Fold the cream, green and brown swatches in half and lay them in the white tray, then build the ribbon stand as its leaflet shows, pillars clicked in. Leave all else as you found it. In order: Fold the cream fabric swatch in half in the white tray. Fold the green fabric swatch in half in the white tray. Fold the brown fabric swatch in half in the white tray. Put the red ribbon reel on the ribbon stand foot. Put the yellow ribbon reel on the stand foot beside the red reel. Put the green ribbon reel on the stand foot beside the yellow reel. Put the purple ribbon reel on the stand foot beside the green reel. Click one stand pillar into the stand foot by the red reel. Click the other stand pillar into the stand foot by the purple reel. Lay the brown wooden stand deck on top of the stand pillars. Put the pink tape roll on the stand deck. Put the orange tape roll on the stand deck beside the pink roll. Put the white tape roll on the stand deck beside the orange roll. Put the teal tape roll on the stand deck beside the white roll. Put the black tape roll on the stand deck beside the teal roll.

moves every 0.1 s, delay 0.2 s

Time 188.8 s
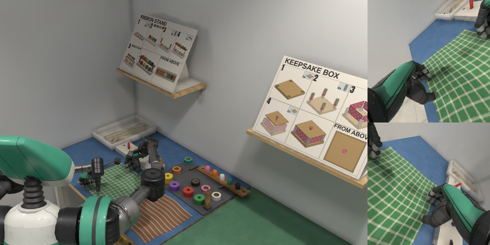C527 R441779662498600498427500569042t515518624i521576625m504575625r487575622l472578609e473727565 L401780626499600507560506420042t515482625i521425625m504425626r487424622l473422609e335730575

R500504499
L500503500
hold
Rt501500501 Lt499501500
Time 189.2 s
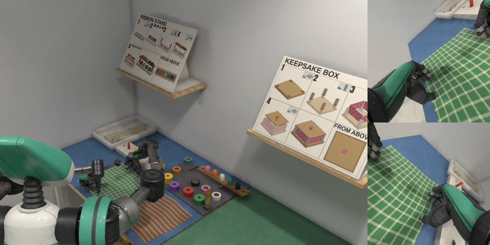C527 R441780661498600498427500569042t514518624i521576625m504576625r487575622l472578609e473727565 L401781625500600507560506420041t515481625i521425625m504425626r487424622l473422609e335730575

Rt502500501
R500503500501500501500m500500501
R501503500502500502500 L500503500502500502500
R501503500502500503500 L500503500503500503500t499501500
Le502497500
Rt502500500m500500499
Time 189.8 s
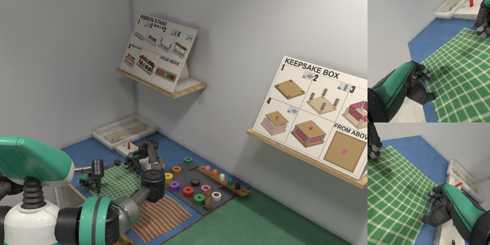C527 R441779661497600500427498569042t515518625i521576625m504576626r487575622l472578609e474728564 L401781625499600508560507421042t515481624i521425625m504425626r487424622l473422609e336730575

R500504500
Lt499501500
Rt501503500i500497500m500497500r500497500l500498500 Lt500498500i500502500m500503500r500504500l500504500
R500504500499500499500t501505500i500495500m500496500r500495500l500495500 L499504500499500500500t500496500i500504500m500506500r500506500l500506500
Ri500495500m500496500r500495500 Li500504500
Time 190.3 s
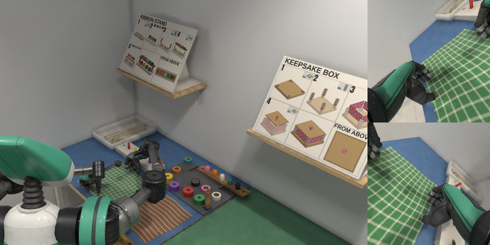C527 R441779661496600500427497568042t515518624i521576625m504575625r487575622l472578609e474728564 L401781625498600509560509421042t515481624i521425625m504425626r487424622l473422609e336729575

R499504501499500499500t500505500i500495500m500495500r500495500l500495500 L499503501499500500500t500496500i500504500m500506499r500506500l500505500
Rt501505500i500495500m500496500r500495500l501495500 Lt499496500i500504500m500506500r500506500l500505500
Rt500506500i500495500m500496500r500495500l501495500 Li500504500m500505500r500506500l500505500
Rt501501500i500495500m500496500r500495500l500495500 Lt500495500i500504500m500505500r500506500l500505500
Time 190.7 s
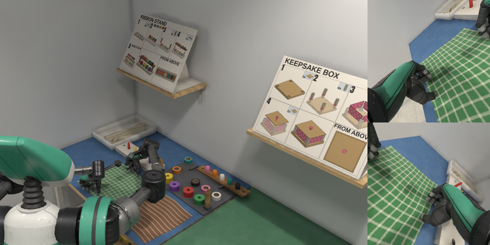C527 R441780661498600499427499569035t514520625i521569625m504570625r487569622l472572609e473728565 L401781625499600508560507420034t516480624i521430625m504432625r487431622l473429609e336730575

Ri500495500m500496500r500495500l500495500 Lt500494500i500504500m500505500r500506500l500505500
Ri500495500m500496500r500495500l500495500 Li500504500m500505500r500506500l500505500
Ri500494500m500496500r500495500l500494500 Lt500498500i500504500m500505500r500506500l500504500
Ri500494500m500496501r500495500l500495500 Li500505500m500505500r500506499l500504500
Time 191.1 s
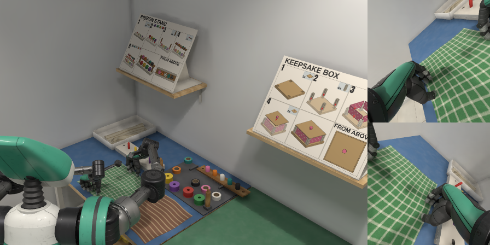C527 R441780661498600499427499569030t514519625i521563626m504565625r487563622l472566609e473728565 L401781625499600508560507420027t515479625i521435625m504438625r487439622l473436609e336730575

Ri500494500m500495501r500495500l500494500 Li500505500m500505500r500506499l500504500
R500503500i500494500m500495500r500495500l500494500 Li500505500m500505500r500506500l500504500
Ri500494500m500493500r500495500l500494500 Li500505500m500506500r500505500l500505500
Ri500494499m500493499r500495500l500494500 Li500505500m500506500r500505500l500505500
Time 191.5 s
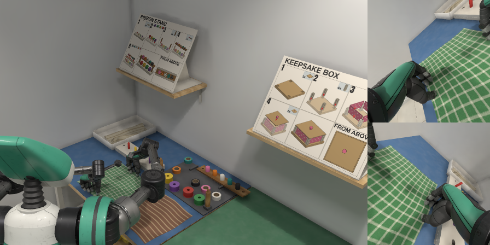C527 R441779661498600499427499569024t514519625i521556626m504560626r487557622l472559609e473728565 L401781625499600508560507420022t516479625i521440625m504444626r487446621l472441609e336730575

Ri500493498m500494499r500495500l500494500 Li500505500m500506500r500504500l500505500
Rm500493499r500494500l500495500 Li500505500m500505500l500505500
Rm500494500 Li500505500l500505500
Rm500495500 Li500506499
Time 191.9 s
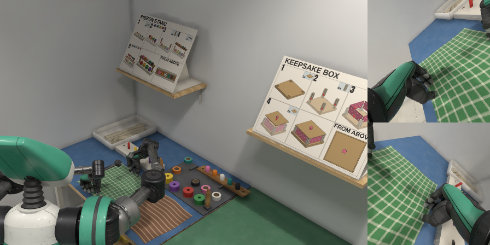C527 R441780661498600499427499569016t514519625i521548625m504553625r487551622l472551610e474728565 L401781625499600508560507420016t515479625i521446626m504452626r487452622l472447609e336730575

Rt501514498i499500500m500499499 Lt500491499i500502499m500501499
Rt502528494i499492497m501495497 Lt500482497i500505498m500502498
Rt504539487i498486493m501492495 Lt499492500i500502500m500499500
Rt504534487i498485493m501492496 Lt501483497i500504499m500502499
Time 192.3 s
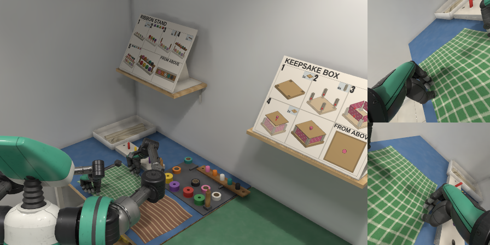C527 R441780661498600499427499569010t515523625i521547624m504548625r487547622l472549610e474728565 L401781625499600508560507420010t515478625i521453625m504454625r487453622l472451609e336730575

Ri497485492m500494497 Lt502475492i499509496m501505498
Rm500494497 Lt504464485i498515492m501508495
Rt505525488i497483491m501493497 Lt504471486
Rt505525488
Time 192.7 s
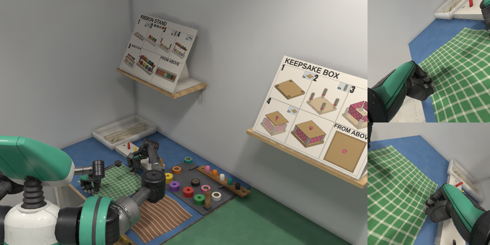C527 R441780661497600499427499569000t514540622i521546624m503544623r487547622l472549610e474728565 L401781625498600508560507420000t514464623i519455624m504457624r487453622l472451609e336730575

R500501500
R500502500m502495497 L500501500
hold
hold
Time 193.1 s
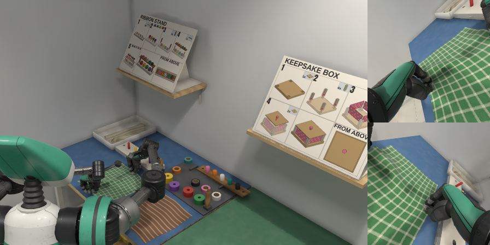C527 R441780661497600499427499568000t514541622i522546624m503543623r487547622l472549610e474728565 L401782625498600508560507421000t515461622i521454624m506457623r487453622l472451609e336730575

Lt504474488
R500501500 L500500501
R500499500499500499500 L500497501499500499500
R499495500 L500494501498501498500
R499490501498500499500 L499489501497501498500t504474487
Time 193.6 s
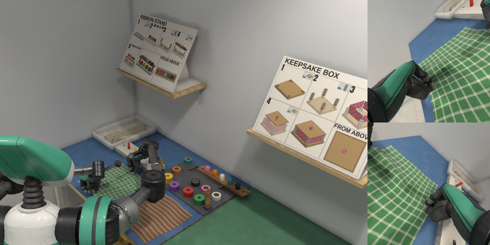C527 R441780661498600499427499569000t514541622i522546624m503543623r487547622l472549610e473728565 L401781626499600507560507420000t515461622i521454624m506457623r487453622l472451609e336730575

R498487502499500499500 L498487502497500499500
R496487503499500499500 L497486503
R496489504 L496488503
R496490503i497487493m501499497r500504500l501504500 L496491503i498514492m499502497r500496500l500498500
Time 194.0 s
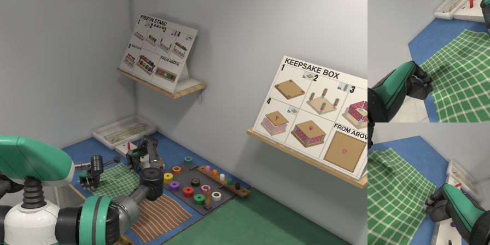C527 R441776662499600497427501569000t514541621i522546624m503543623r487547622l472549610e471726566 L400777626500600504560503420000t515461622i521454624m506457623r487453622l472451609e335728575

R497493502 L497494502l500496500
Rt504519492i498489494m501499498 Lt503480491i498511494m499501498
Rt502509496i498494497m501500500l500501500 Lt501490496i499506497m499499500
Rt501500500i500497499m500502501 L500500500t500499499i498501499m499497501
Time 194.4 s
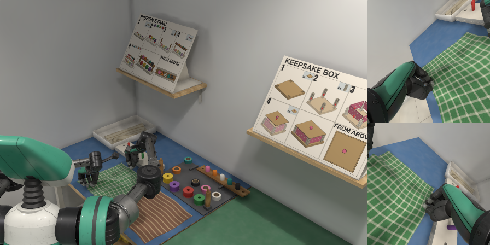C527 R439773663499600497427502569000t514543621i521548625m504546623r487551622l473553609e469724567 L399774627500600504560503420000t515459622i523453624m505455623r487449622l472448609e334727575

Rt501493501i504500500m500503501 Lt499506501i497497501m499496502
Rm500502501 Lt499506501i499498501
Rt500492501i501505501m500506502r500505500l499504500 Lt500507502i501494502m499493502r500496500l500496501
Rt500487502i500516502m500516502r500514501l498512501 Lt500513502i500485502m500488501r500486501l499488501
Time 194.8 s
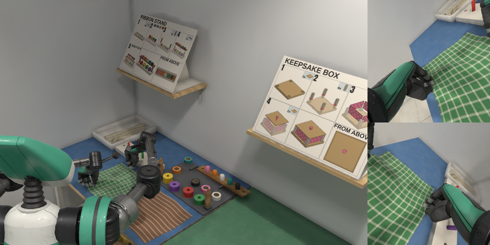C527 R439773663499600497427502569000t514538622i522549625m504549624r487551622l473553609e469724567 L399774627500600504560503420000t514463622i522451625m504451625r487449622l472447609e334727575

Rt500482502i500523501m500520501r500523500l499522500 Lt500518501i500477501m500476501r500477500l499480501
Rt500484501m500522500l499519500 Lt500515500m500482500l500480500
Ri499514499m500513499l501513499 Lt500509500i499486499m500487499l501487499
Rt501496500m500507499r500506500l501507499 Lm500494499r500494500l501492499
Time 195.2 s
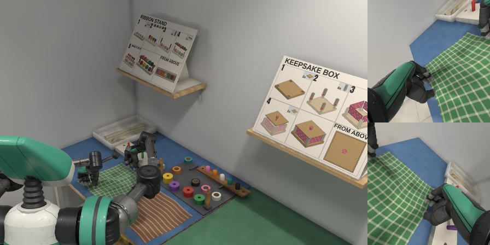C527 R439773663499600497427502569034t514521624i522570626m504569626r487571622l471572610e469724567 L399774627500600504560503420035t514480624i522430627m504430626r487429622l471429610e334727575

Ri499503499r500503500 Lt501501501i499497499r500497500
hold
hold
Rt500501500
hold
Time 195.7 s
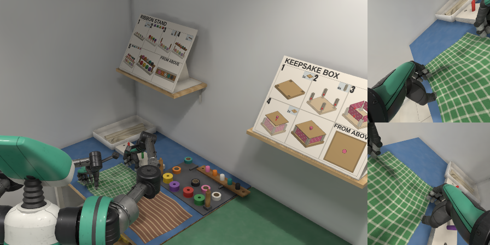C527 R439773663499600497427502569044t515518624i521576625m504576625r487577622l472579609e469724567 L399774628500600504560503420044t515483625i521424625m504424625r487423622l472421609e334727575

hold
hold
L500499500
R500499500
hold
hold
L500499499
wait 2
R500501499 L500502500500501500500
R500503499 L500504501
R501506498 L499507501500502500500
